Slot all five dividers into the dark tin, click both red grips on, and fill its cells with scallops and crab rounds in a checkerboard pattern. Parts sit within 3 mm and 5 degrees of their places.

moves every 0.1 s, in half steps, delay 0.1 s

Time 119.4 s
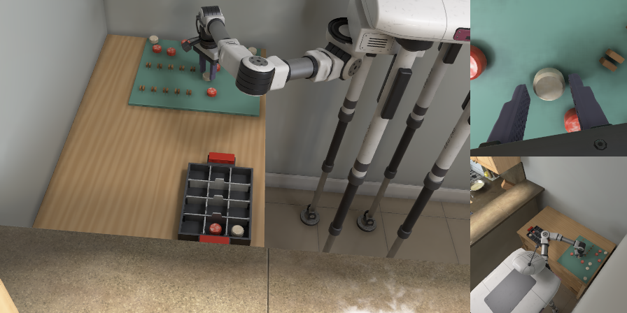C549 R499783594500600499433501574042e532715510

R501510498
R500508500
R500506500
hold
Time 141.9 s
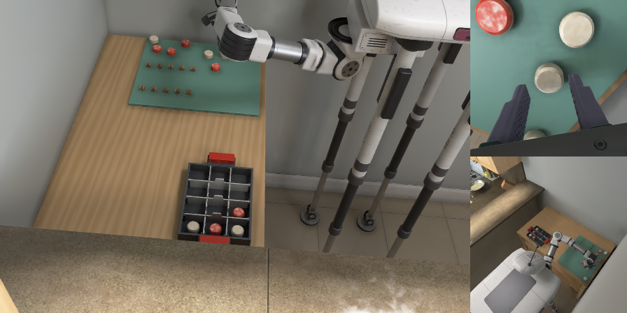C549 R515780628501600499432501573042e520709538

hold
hold
R501500498
hold
hold
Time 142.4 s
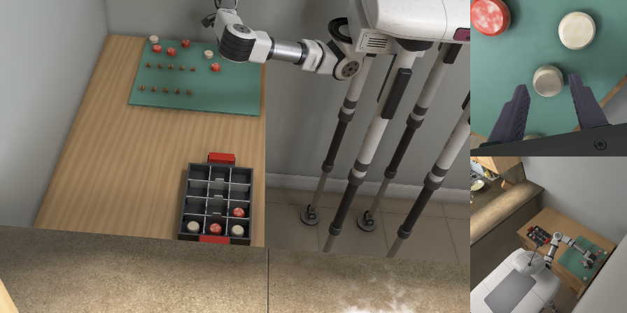C549 R514781628501600499432501573042e520710538

R500502500
R502506501
R502512501
R502512501
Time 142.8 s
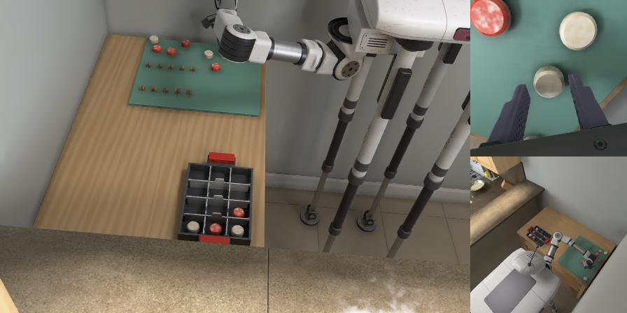C549 R515782628501600499432501573042e520710538

R502512501
R502512501
R500512500
R500512500
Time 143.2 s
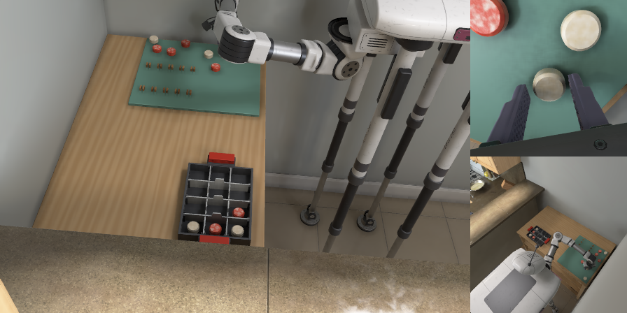C549 R515784628501600499432501573042e520711538

R500508500
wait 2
R500500500500500500497
R500502500500500500496
hold
